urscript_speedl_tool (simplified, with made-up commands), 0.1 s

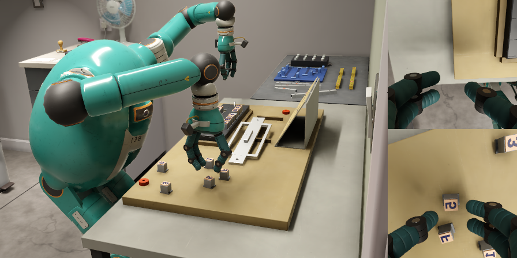R 10 455 951, 0 100 2, -82 -1 57, 31, tips 0 -25 145, 12 23 147, -12 24 146. L 104 401 1615, 1 100 -1, -44 0 -90, 27, tips 0 22 145, 12 -22 146, -12 -22 146. Base. Camera 539, -2 36 93, 100 6 0

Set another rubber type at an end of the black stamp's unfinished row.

right: speedl(in_tool([0.004, -0.003, 0.006, -0.01, -0.02, 0.04]), a=5)
right: rq_move(192)
right: set_thumb([0.000, 0.000, 0.000])
right: set_index([0.000, 0.000, 0.000])
right: set_middle([0.000, 0.000, 0.000])
left: speedl(in_tool([0.000, 0.000, 0.000, 0.00, 0.00, 0.00]), a=5)
left: rq_move(200)
left: set_thumb([0.000, 0.000, 0.000])
left: set_index([0.000, 0.000, 0.000])
left: set_middle([0.000, 0.000, 0.000])
set_base([0.000, 0.000, 0.00])
